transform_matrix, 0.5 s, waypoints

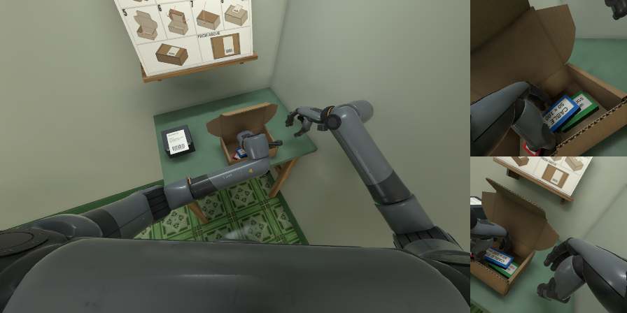R 573 -219 939, 3 25 -97, 89 43 14, 36, tips 17 20 124, 26 73 125, 6 73 124, -13 40 67. L 547 -45 833, 8 -5 -100, -93 -35 -6, 58, tips 17 -9 123, 27 -84 125, 6 -84 125, -13 -40 66. Base. Head 2 58. Camera 119 2 1446, 53 2 -85, 3 -100 0
right matrix: -0.451 0.892 0.029 0.573 0.867 0.431 0.250 -0.219 0.211 0.138 -0.968 0.939; gripper: 0.036; thumb: 0.017 0.020 0.124; index: 0.026 0.073 0.125; middle: 0.006 0.073 0.124; ring: -0.013 0.040 0.067
left matrix: 0.349 -0.933 0.084 0.547 -0.934 -0.354 -0.053 -0.045 0.079 -0.060 -0.995 0.833; gripper: 0.058; thumb: 0.017 -0.009 0.123; index: 0.027 -0.084 0.125; middle: 0.006 -0.084 0.125; ring: -0.013 -0.040 0.066
base: 0.000 0.000 0.000
head: 0.032 1.016

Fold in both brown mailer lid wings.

right matrix: -0.451 0.892 0.030 0.573 0.867 0.431 0.250 -0.219 0.211 0.139 -0.968 0.939; gripper: 0.037
left matrix: 0.339 -0.936 0.095 0.527 -0.937 -0.345 -0.056 -0.034 0.085 -0.070 -0.994 0.913; ring: -0.013 -0.040 0.067
head: 0.030 1.015
